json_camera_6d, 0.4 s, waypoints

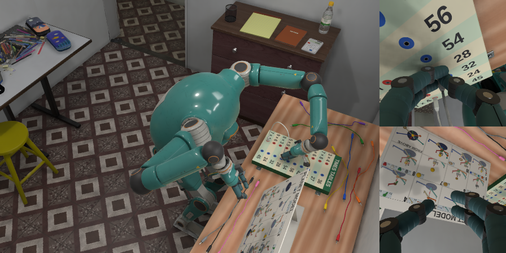R 190 228 1327, 50 63 60, -1 -68 73, 22, tips 0 -20 145, 12 19 147, -12 19 147. L 449 143 1776, -41 34 84, -86 15 -48, 0, tips 0 3 143, 12 0 145, -12 -12 147. Base. Camera 2193, 0 -69 -72
{"right": {"position": [0.190, 0.228, 1.327], "rotation": [-0.867, 0.371, 0.333, -0.013, -0.683, 0.730], "gripper": 0.022, "thumb": [0.000, -0.020, 0.145], "index": [0.012, 0.019, 0.147], "middle": [-0.012, 0.019, 0.147]}, "left": {"position": [0.449, 0.143, 1.776], "rotation": [0.287, 0.929, -0.232, -0.863, 0.146, -0.483], "gripper": 0.000, "thumb": [0.000, 0.003, 0.143], "index": [0.012, 0.000, 0.145], "middle": [-0.012, -0.012, 0.147]}, "base": [0.000, 0.000, 0.000]}

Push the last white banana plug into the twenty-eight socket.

{"right": {"position": [0.191, 0.228, 1.328], "rotation": [-0.867, 0.371, 0.332, -0.013, -0.683, 0.730], "gripper": 0.022, "thumb": [0.000, -0.020, 0.146], "index": [0.012, 0.019, 0.147], "middle": [-0.012, 0.019, 0.147]}, "left": {"position": [0.449, 0.155, 1.790], "rotation": [0.288, 0.929, -0.232, -0.863, 0.147, -0.483], "gripper": 0.000, "thumb": [0.000, -0.013, 0.133], "index": [0.012, 0.012, 0.138], "middle": [-0.012, 0.009, 0.137]}, "base": [0.000, 0.000, 0.000]}
